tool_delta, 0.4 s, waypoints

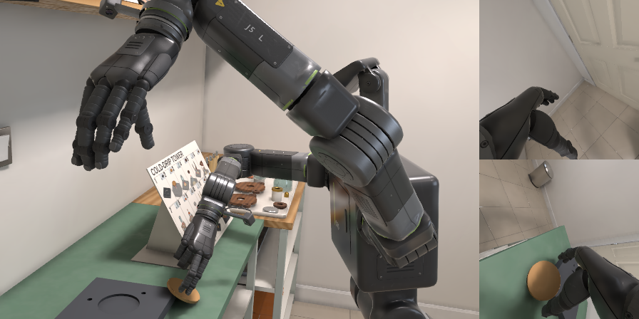R -93 537 1058, -46 89 -4, 13 2 -99, 96, tips 15 -9 124, 24 103 125, 7 103 125, -10 40 66, -22 39 60. L -138 131 579, 0 100 0, 44 0 90, 96, tips 15 12 123, 21 -106 124, 4 -106 125, -13 -107 122, -28 -104 102. Base. Camera 597, 1 23 97, 100 -6 0

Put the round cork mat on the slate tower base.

R513500525500500500493t500506501i500496500m500497500r500500500l500500500 L500500500 B500500500
